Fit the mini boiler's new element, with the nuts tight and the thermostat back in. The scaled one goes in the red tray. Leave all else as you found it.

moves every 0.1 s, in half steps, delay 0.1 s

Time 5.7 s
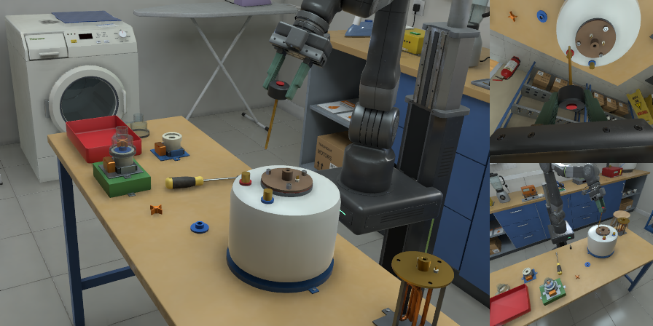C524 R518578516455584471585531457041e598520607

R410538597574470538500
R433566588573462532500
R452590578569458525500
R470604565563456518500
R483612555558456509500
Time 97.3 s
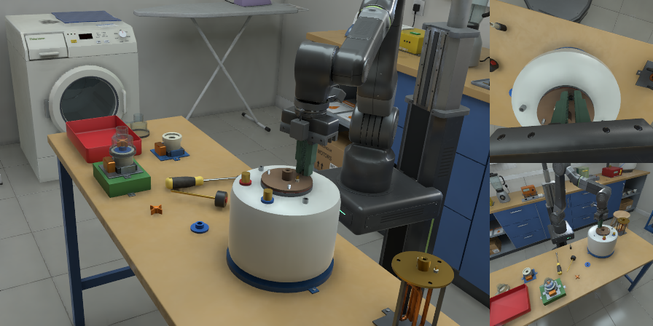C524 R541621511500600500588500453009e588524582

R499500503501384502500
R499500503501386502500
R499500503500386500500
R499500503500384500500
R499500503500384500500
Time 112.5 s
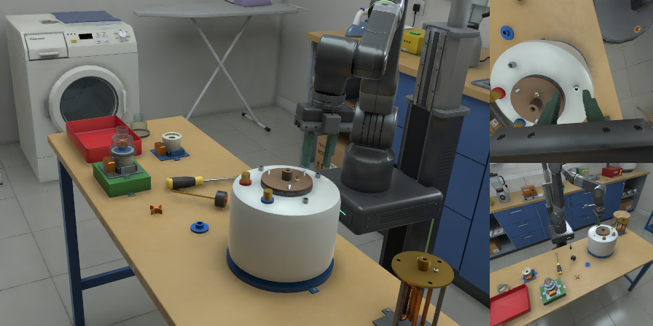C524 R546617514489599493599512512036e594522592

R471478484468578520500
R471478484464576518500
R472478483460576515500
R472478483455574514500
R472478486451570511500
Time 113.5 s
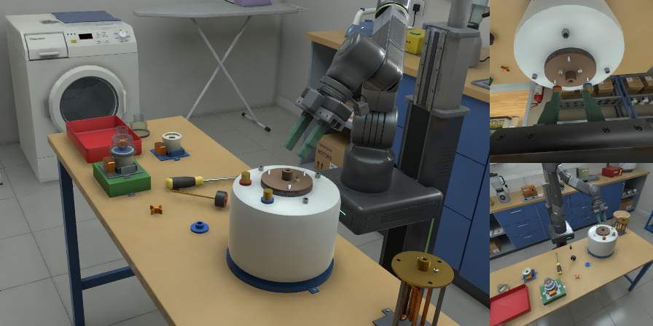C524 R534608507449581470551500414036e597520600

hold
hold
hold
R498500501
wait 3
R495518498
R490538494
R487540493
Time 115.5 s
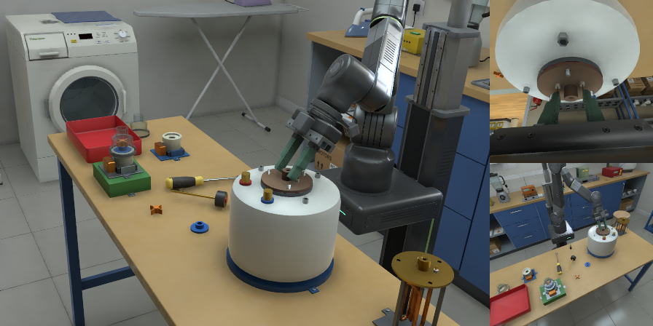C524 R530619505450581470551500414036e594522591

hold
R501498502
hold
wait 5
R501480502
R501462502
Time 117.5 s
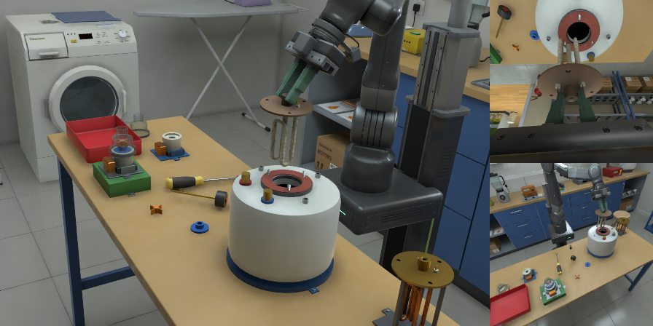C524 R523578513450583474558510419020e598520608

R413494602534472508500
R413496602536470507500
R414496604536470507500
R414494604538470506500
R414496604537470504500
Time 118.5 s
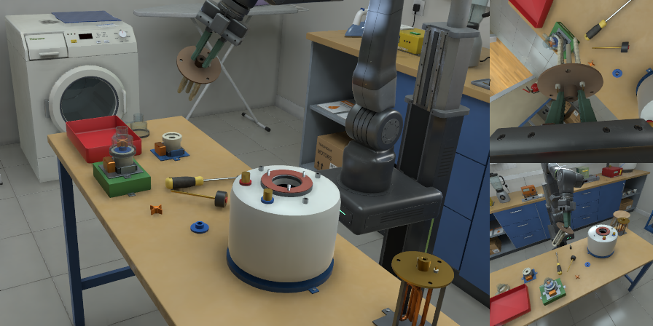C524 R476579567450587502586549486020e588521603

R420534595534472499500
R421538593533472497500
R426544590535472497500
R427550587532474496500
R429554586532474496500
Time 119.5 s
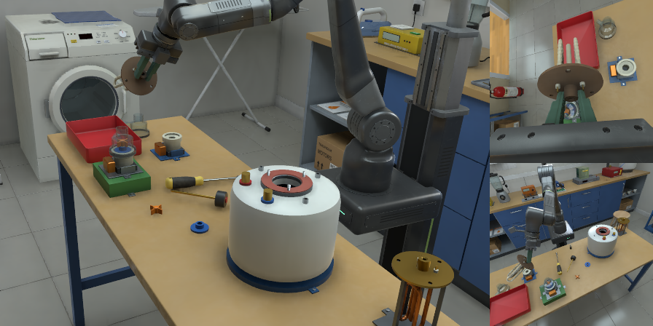C524 R435606616453584527580527554020e549533602

R430556583532474491500
R431554582529476491500
R440548573527480491500
R452538557522482494500
R474518531512490498500
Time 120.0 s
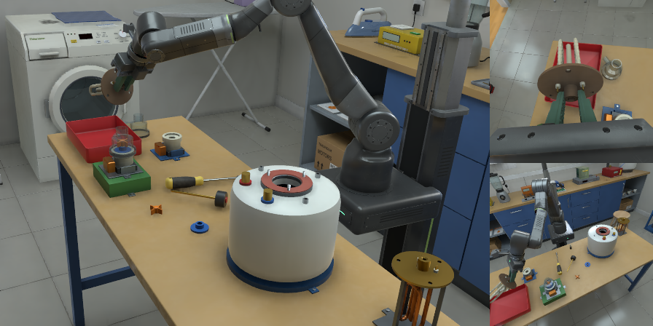C524 R417621637454580538567503574020e530546607

hold
R501494497504500503500
hold
hold
R502496499502500503500
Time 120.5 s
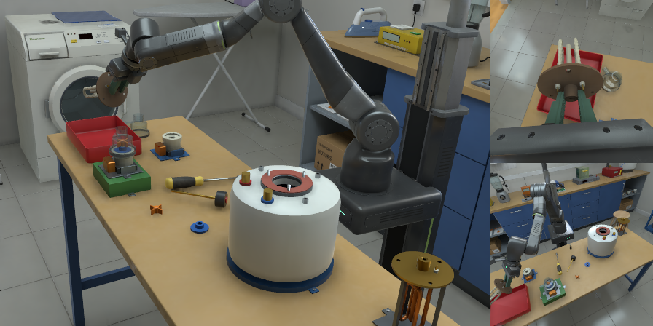C524 R415623640454579540565500576020e528547607

hold
R502512499
R497544502
R493574504
R491588505
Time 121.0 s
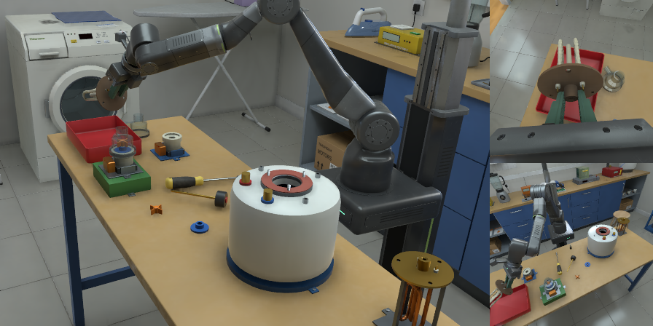C524 R414630640453579540565500576020e525550607

R496588505501502502500
R499582503
R500568500
R502554499
R504538500
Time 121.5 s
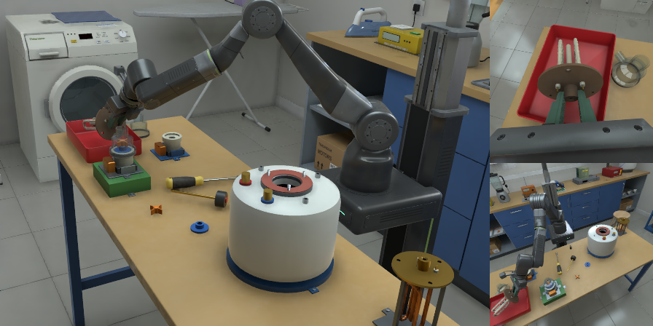C524 R412653641454579540566500575020e516559608

R504528500
R503516498
hold
hold
hold
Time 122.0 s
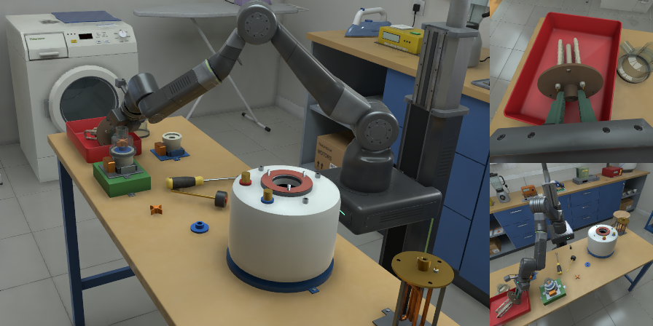C524 R412659641453578541566500575020e515561608

R502502499499500498520
hold
hold
hold
hold
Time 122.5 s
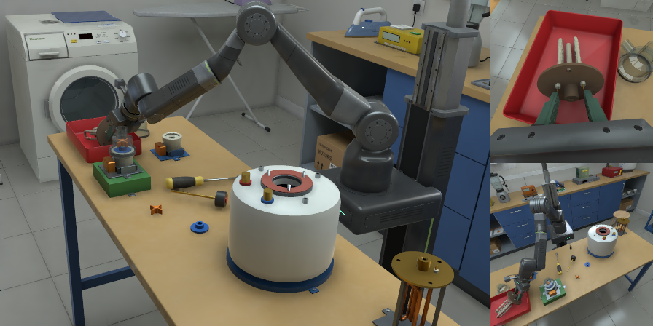C524 R412660641454579540566500575040e514562608

hold
hold
hold
R503496498
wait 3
R513472490
R523442480498500501496
R532422468497502502500
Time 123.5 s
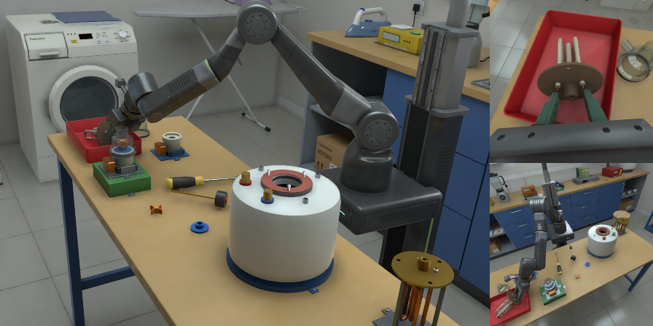C524 R414656640454579540566500575040e518557607

R537418456493506504500
R542408444488512507500
R549402436485514506500
R552402429482514505500
R555408426482516505500
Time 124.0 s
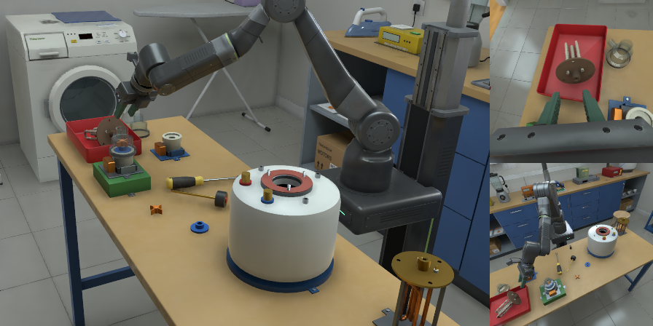C524 R425632626453581536572511569036e536541602

R559418421481518506500
R568430416479518507500
R576444411479518507500
R580458407478520506500
R581472404478520506500
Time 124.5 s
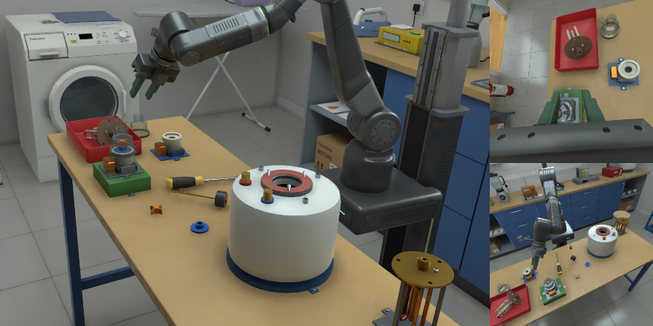C524 R443613603453583528580528553036e557530597

R586484404478520506500
R588492404478520506500
R588498404477520504500
R587500403477520504500
R587502403479520503500
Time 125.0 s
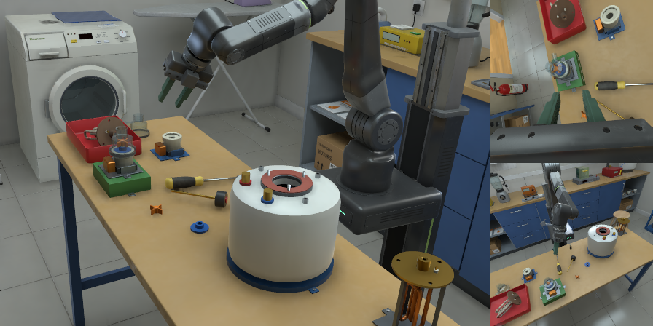C524 R466609577453586520587541529036e574524595

R588502404479520503500
R588502404478520501500
R587500403476520502500
R587500403476520502500
R587500403478520501500
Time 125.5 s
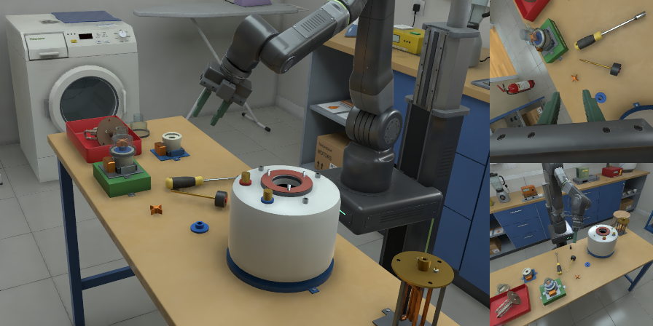C524 R490610550453588511588547503036e585522594

R587502403478520501500
R586500404478520501500
R586500404477520499500
R587500403477520499500
R588502404478520498500
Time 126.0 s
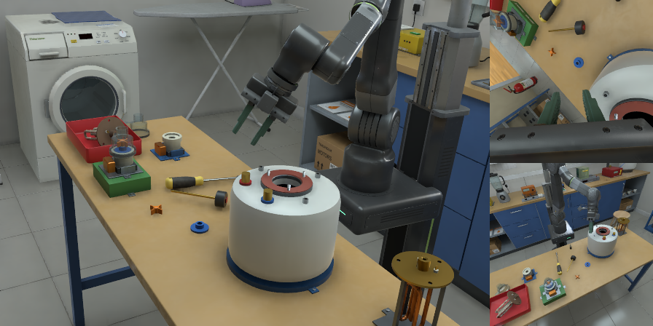C524 R513610524453588502586546477036e591522590

R591502405478520498500
R592502407476522498500
R594502410476522498500
R595502412476522498500
R598504413476522498500
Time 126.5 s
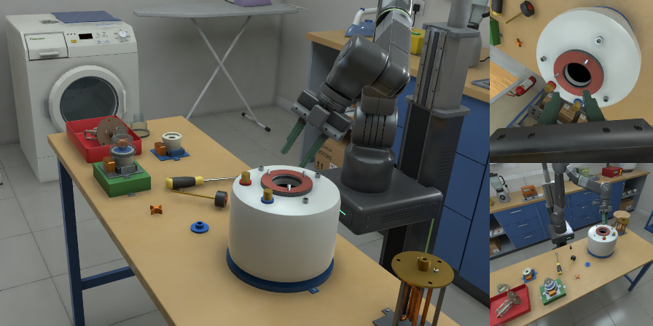C524 R539610499453588493579538451036e595524582

R600504416476520495500
R601504418476520495500
R604504421475522496500
R605504422474522494500
R604502423475522493500
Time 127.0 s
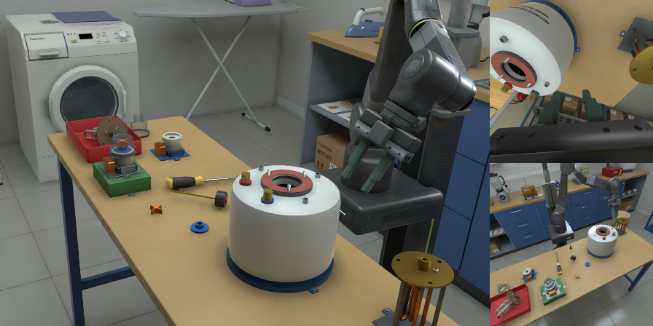C524 R567611477454587483567522429036e603528571

R602504424475522493500
R598504426477520492500
R585502439480516493500
R564502455485512494500
R535502476492508498500
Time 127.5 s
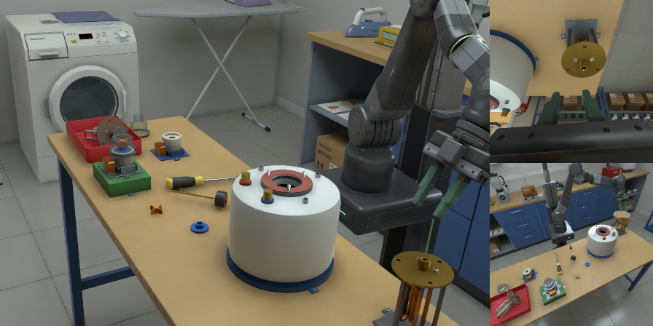C524 R592612458455586475553503415036e613534559

R509500492
hold
hold
hold
hold
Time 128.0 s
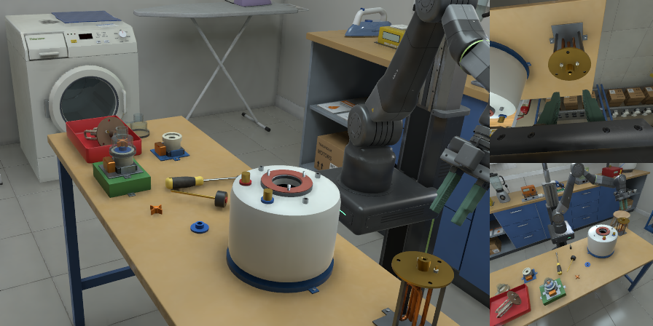C524 R595612456455585474551501414036e613535558

R497500502
R495500503
hold
hold
R492526498497500504500
R484552495495500507500
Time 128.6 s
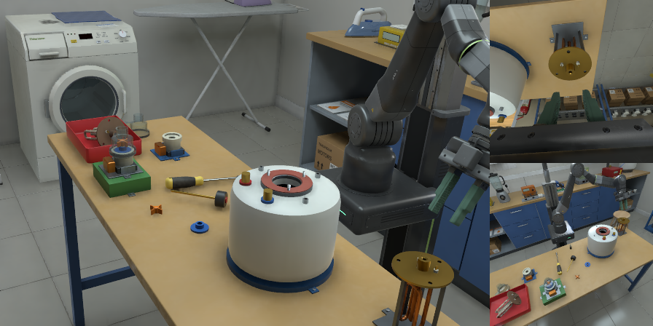C524 R594614456454585473551500414036e613535557

R480564493493498508500
R482560492493498508500
R483552494495500507500
R485540494
R485532494
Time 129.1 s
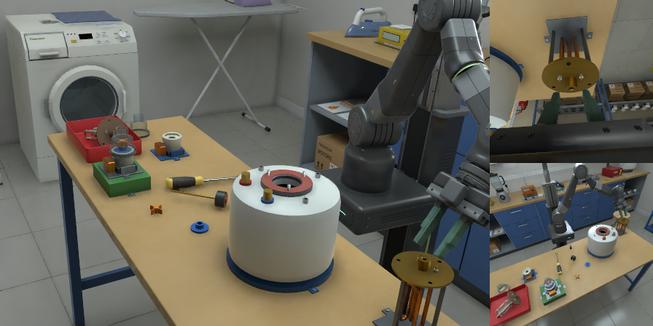C524 R589630453449580469551500414036e613539551

R487526493
R492516498
hold
hold
R501498502500500500464
hold
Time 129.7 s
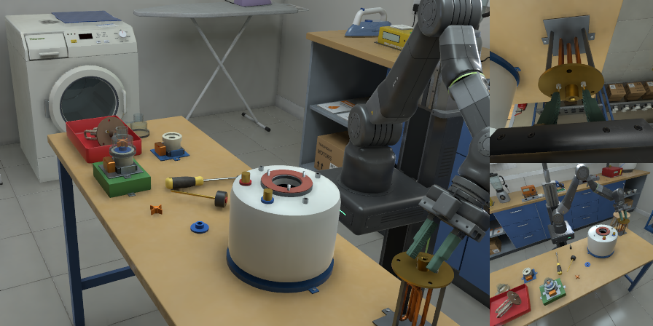C524 R588634452449580469551500414036e613540549

hold
hold
hold
hold
hold
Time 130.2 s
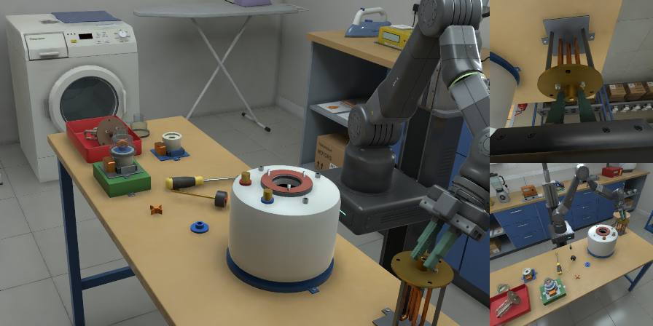C524 R588634452449580469551500414020e613540549

hold
R498478501
R498456501
R499434503
R502420503498500501500
R501404502
R500392500
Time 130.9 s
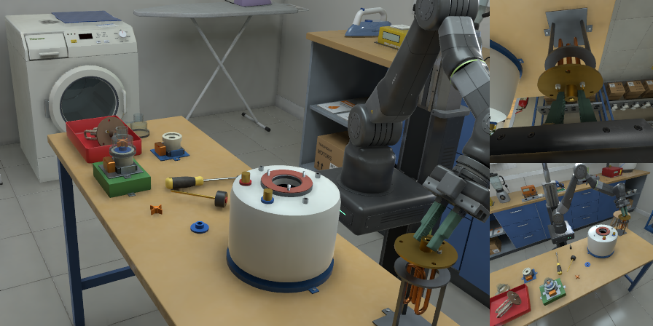C524 R588619452449580470551500414020e612536555

R497388504
R492390509
R464410534
R435432560
R415450578
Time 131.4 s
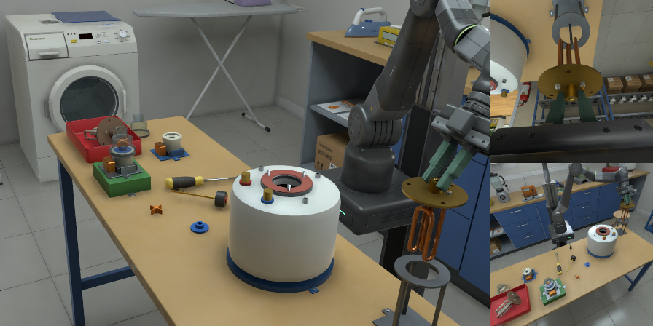C524 R583593457449580469551500414020e608529568

R411460582
R410464585
R410464585
R410466585
R410468585
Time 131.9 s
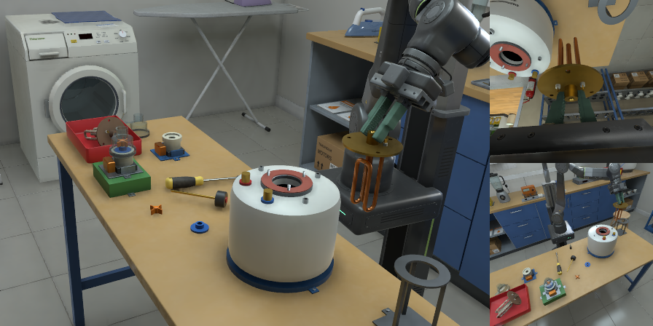C524 R558583479449580469551500414020e600522589

R410472585
R412476584
R417490577
R428504568
R454522544
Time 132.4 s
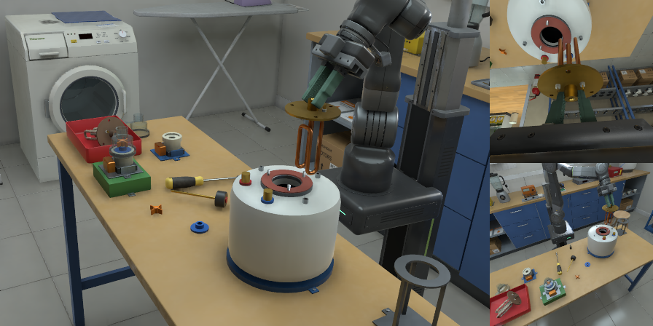C524 R534578501449580469551500414020e598520604

R480532521
R496524505
hold
hold
hold
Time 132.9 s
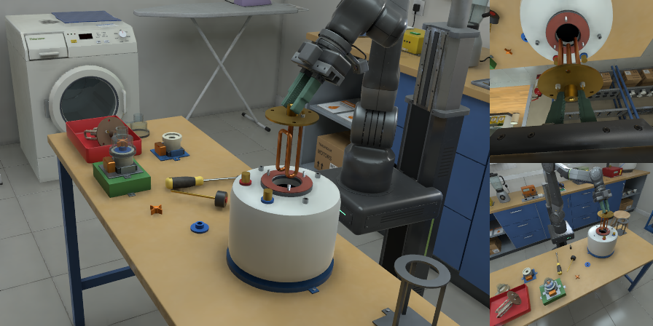C524 R530584505449580469551500414020e598520604

hold
R501496502500500500500
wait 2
R504510503
R504528503
R501550502
R499566503
R500578504
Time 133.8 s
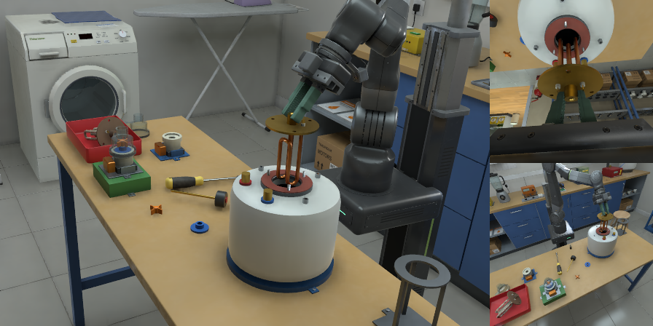C524 R530592505449580469551500414020e597520602

R502584503
R501578502
R501566502
R502544503
R502524503
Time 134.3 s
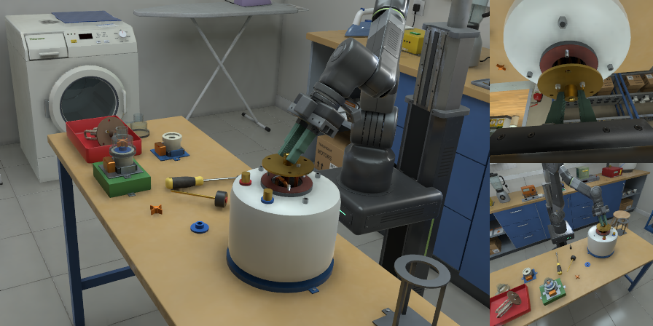C524 R530613505449580469551500414020e595521594

R502514503
R502514503
R501514502
R501514502
hold
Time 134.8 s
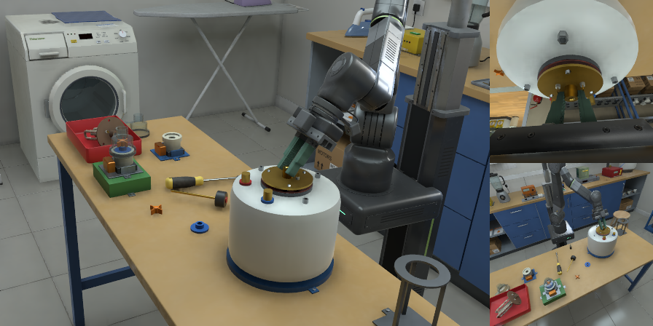C524 R530618505449580469551500414020e594522591

hold
R499500503
hold
R499502503502500499516
hold
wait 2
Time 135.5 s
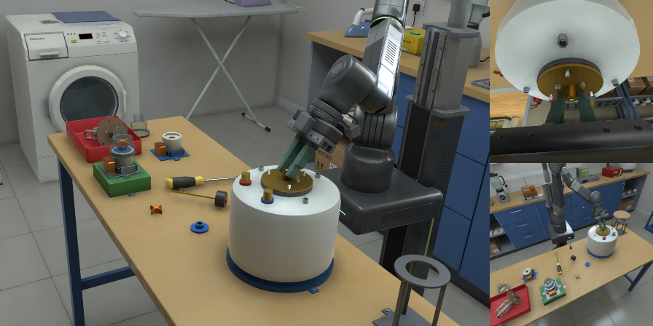C524 R530619505449580470551500414021e594522591

hold
hold
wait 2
R507478505
R509460511501498497483
R497460523510492490500
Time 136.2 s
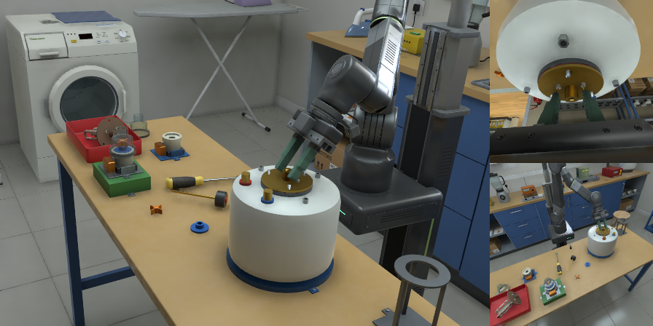C524 R531616505449581470551500414036e595521594

R481472531523484480500
R470486537533476470500
R464498543539470464500
R464512546537466461500
R465524545533466461500
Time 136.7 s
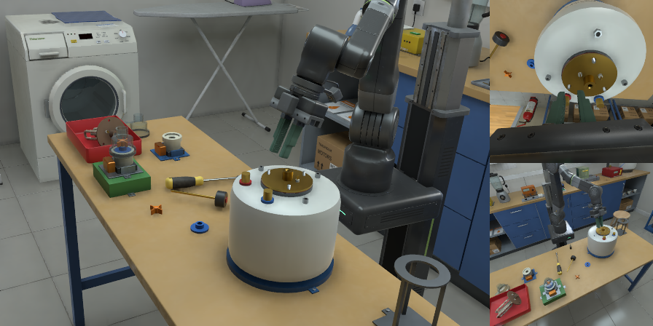C524 R525612515476596485569506428019e589522591

R470528537525474467500
R478526526519482476500
R490514515508490486500
R497504506503496496500
hold
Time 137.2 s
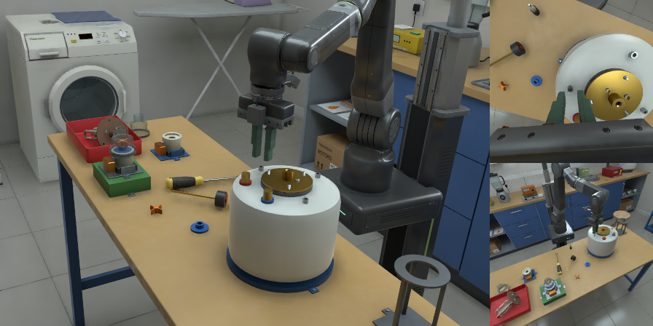C524 R519618521500600499582499442019e580525583

hold
R502516503
R500530504
R500532504
R499526503
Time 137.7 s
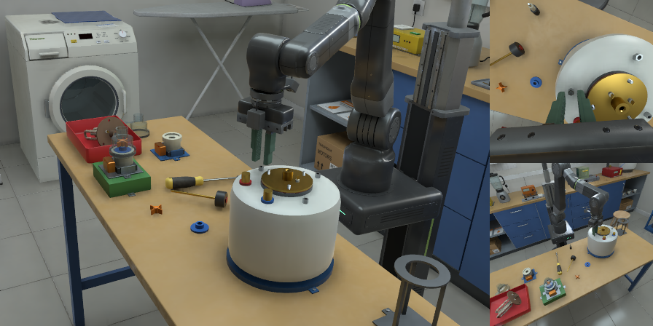C524 R519622522500600500582500442019e579526581

R501514502
hold
hold
R501498502500500500481
hold
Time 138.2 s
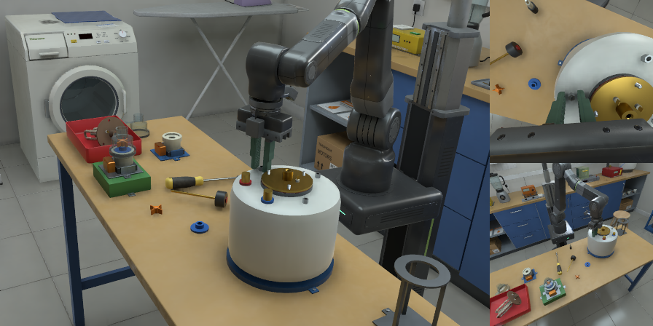C524 R519625522500600500582500442019e579526581

hold
hold
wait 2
R501488502500478500500
R501474502500452500500
R503466501500430500500
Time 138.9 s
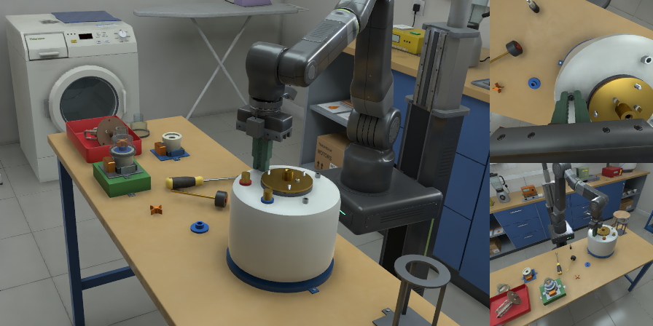C524 R519623522500600500588500452009e579526581

R503466496500414500500
R504476491500408500500
R506488485500406500500
R507496480500404500500
R507498480500404500500
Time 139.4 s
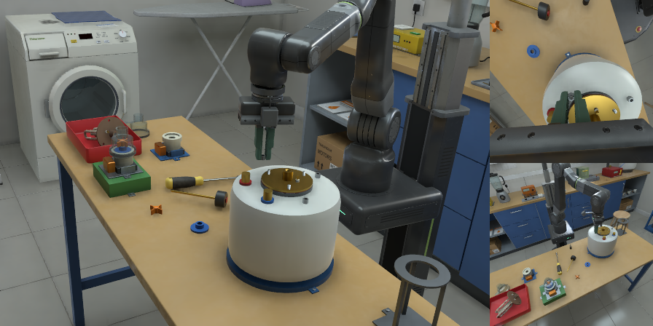C524 R520617519500600500595500532009e580526581

R507498480500404500500
R509498479498404501500
R509498479498404501500
R508498482500404500500
R507500487500406500500
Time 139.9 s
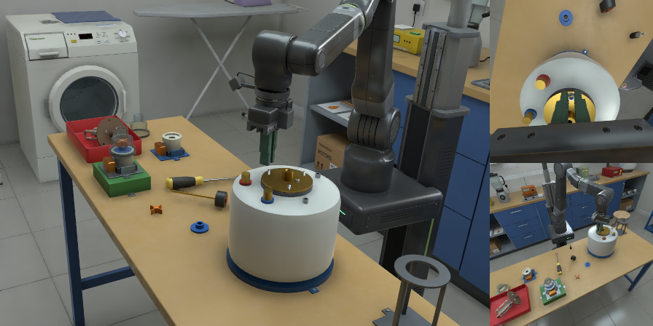C524 R522617513500600500533500594009e580527578

R503504494500412500500
R501504497498428501500
R500504500498448501500
R501502502500472500500
hold
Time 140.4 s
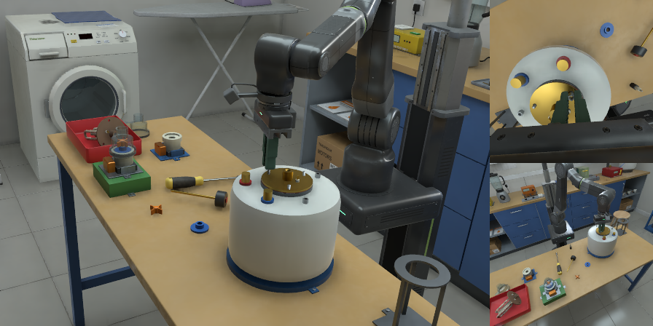C524 R522618511500600500468500595009e580527577

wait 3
R502498503
hold
R502498503
hold
hold
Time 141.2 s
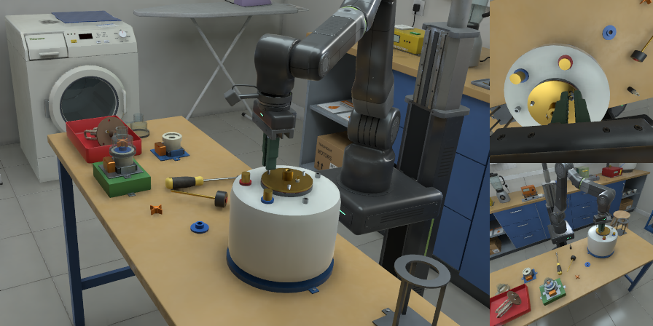C524 R522618511500600500467500594009e580527577

R501504502
R501510502
R501510502
R499508503
hold
